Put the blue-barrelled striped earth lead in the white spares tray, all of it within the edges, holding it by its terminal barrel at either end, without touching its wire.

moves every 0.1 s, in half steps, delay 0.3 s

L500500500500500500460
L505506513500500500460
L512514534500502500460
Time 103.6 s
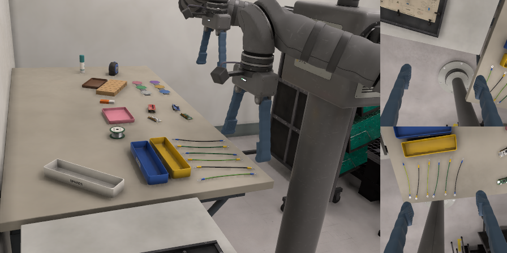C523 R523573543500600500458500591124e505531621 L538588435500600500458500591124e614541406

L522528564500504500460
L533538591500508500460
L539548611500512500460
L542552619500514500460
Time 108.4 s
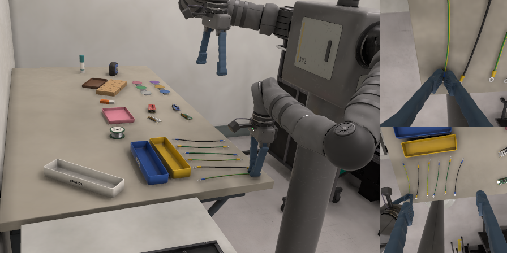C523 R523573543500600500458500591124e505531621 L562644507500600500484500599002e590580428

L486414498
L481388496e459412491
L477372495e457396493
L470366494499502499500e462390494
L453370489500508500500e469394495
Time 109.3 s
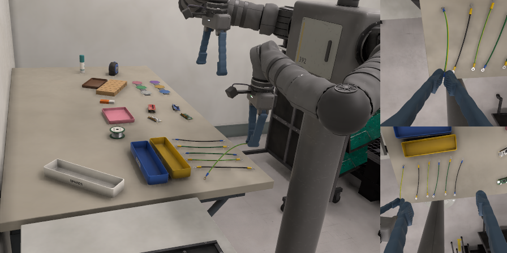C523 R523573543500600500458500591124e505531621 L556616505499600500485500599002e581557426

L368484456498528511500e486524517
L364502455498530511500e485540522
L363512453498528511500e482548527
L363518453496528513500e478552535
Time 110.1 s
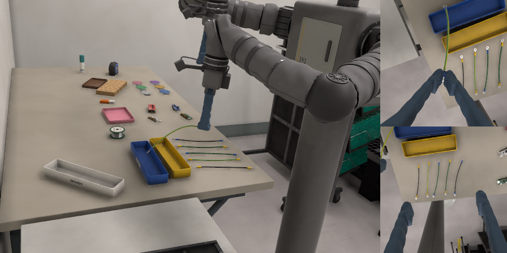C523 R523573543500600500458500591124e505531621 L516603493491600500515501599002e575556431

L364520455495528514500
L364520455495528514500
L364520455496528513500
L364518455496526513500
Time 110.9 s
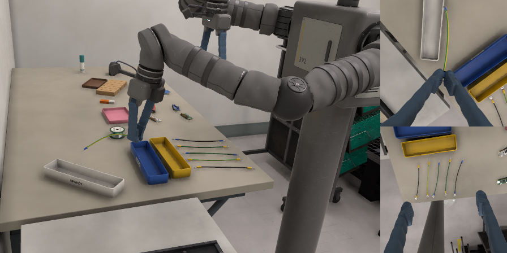C523 R523573543500600500458500591124e505531621 L470609477482598503546506588002e561563453

hold
hold
hold
hold
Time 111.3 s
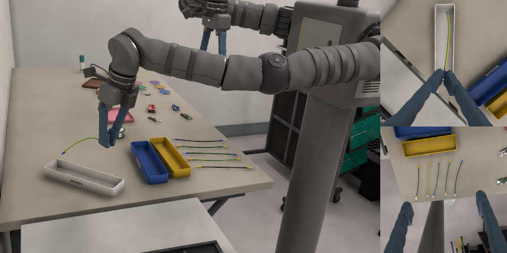C523 R523573543500600500458500591124e505531621 L455611472478598504553509585002e553553469

hold
hold
hold
hold
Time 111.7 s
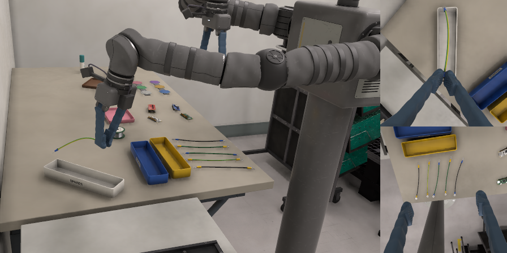C523 R523573543500600500458500591124e505531621 L454611472477597503552510585002e552553470

hold
hold
hold
hold
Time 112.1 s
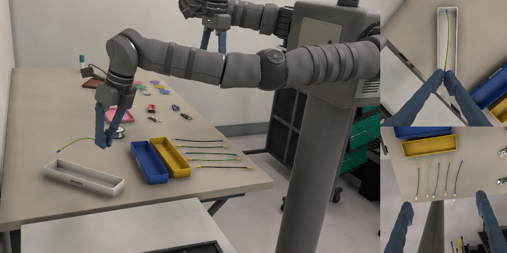C523 R523573543500600500458500591124e505531621 L454611472477597503552510585002e552553470

hold
L501518501
L504536501
L506560500
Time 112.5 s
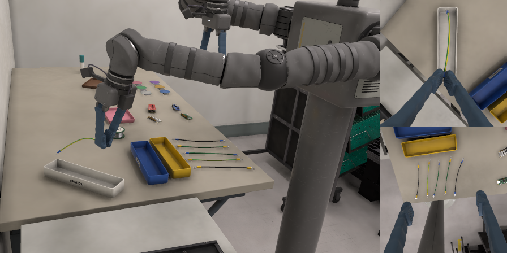C523 R523573543500600500458500591124e505531621 L454611472477597503552510585002e552553470

L508574497
L515586495500498500500
L517590494500494500500
L517586494500490500500
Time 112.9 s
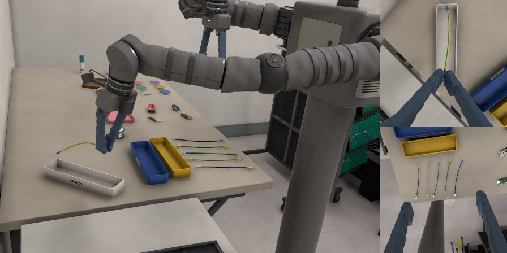C523 R523573543500600500458500591124e505531621 L454616472477597503552510585002e553556470

L514576494500490500500
L510560495
L506544497
L501528499
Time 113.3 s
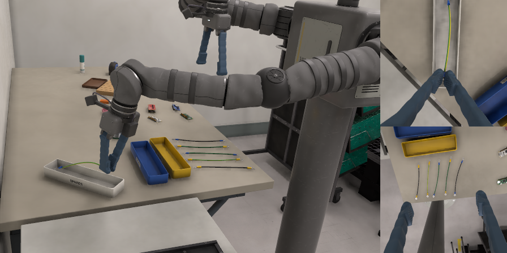C523 R523573543500600500458500591124e505531621 L457631471477597502550510586002e555564468

hold
L500504500
hold
hold
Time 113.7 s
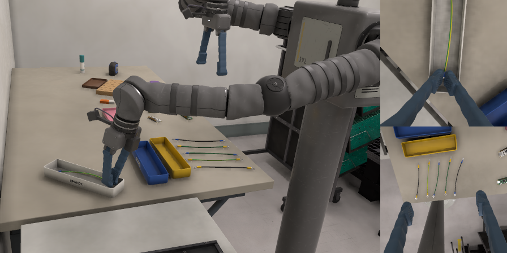C523 R523573543500600500458500591124e505531621 L458639470477597501548510587002e556568469

hold
L500500500500500500510
L500500500500500500503
L500488500
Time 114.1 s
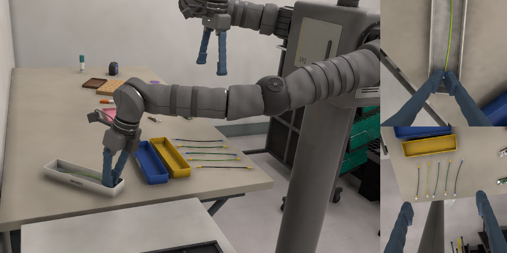C523 R523573543500600500458500591124e505531621 L458640470477597501548510587002e556568469

L500470500
L500442500
L504416501
L509396503500500500540e507472457
L517390502500500500540
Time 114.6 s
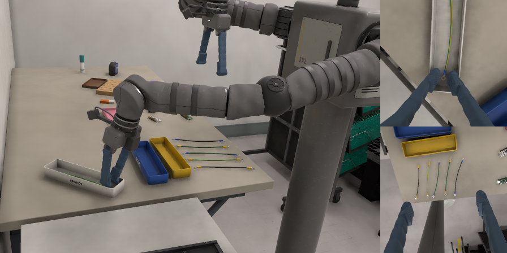C523 R523573543500600500458500591124e505531621 L458637470477597501548510587015e556568468

L523400502500500500540
L527418503501500499540
L523446502500500497540
L514472502500500497540
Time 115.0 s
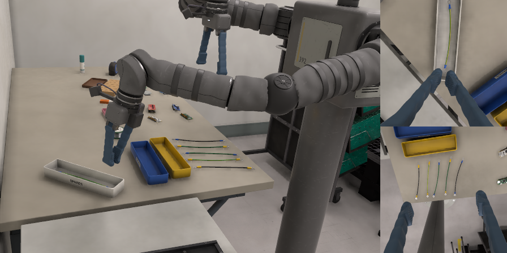C523 R523573543500600500458500591124e505532621 L460620471476597501547511587013e558565461

L506488500500500497540
L501496501501500499540
L500498500500500500540
L500500500500500500535
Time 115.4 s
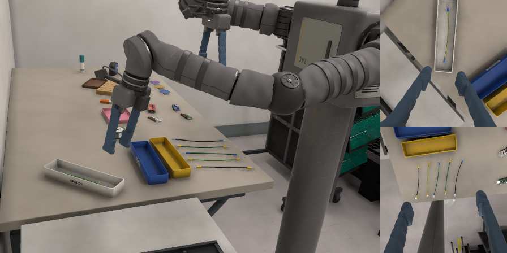C523 R523573543500600500458500591124e505532621 L463612471476597501547511587049e559562456

hold
hold
hold
hold
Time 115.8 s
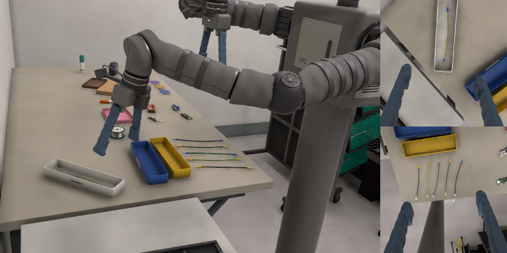C523 R523573543500600500458500591124e505531621 L463611471477597501547511588124e559562456

hold
hold
hold
hold
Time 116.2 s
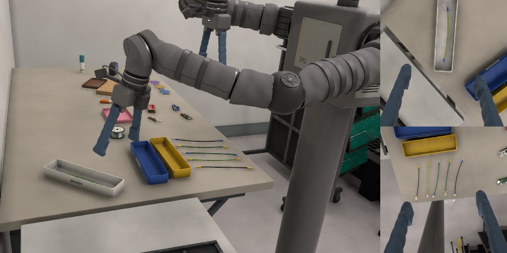C523 R523573543500600500458500591124e505531621 L463611471477597501547510588124e559562456

hold
hold
hold
hold
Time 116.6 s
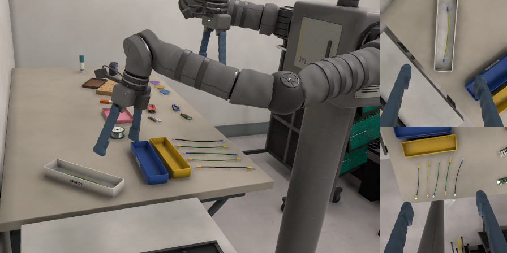C523 R523573543500600500458500591124e505531621 L463611471477597501547511587124e559562456

done
